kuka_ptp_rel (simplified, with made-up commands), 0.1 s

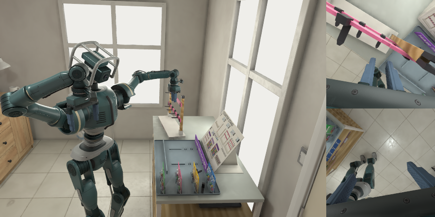R joints 166 57 -128 97 -50 115 -145, 333 -337 509, 1 0 -100, 0 -100 0, 110. L joints 70 114 -58 103 99 -99 -127, 244 587 309, 3 4 -100, 88 -48 1, 23. Torso joints 491. Base. Camera 1034 -897 933, -47 79 -38, 85 52 3

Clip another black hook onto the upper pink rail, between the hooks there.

R: PTP_REL {A1 -0.06, A2 -0.06, A3 0.00, A4 -0.04, A5 0.00, A6 -0.04, A7 -0.01}
L: PTP_REL {A1 -1.09, A2 -2.85, A3 0.52, A4 0.92, A5 -0.72, A6 0.53, A7 7.31}
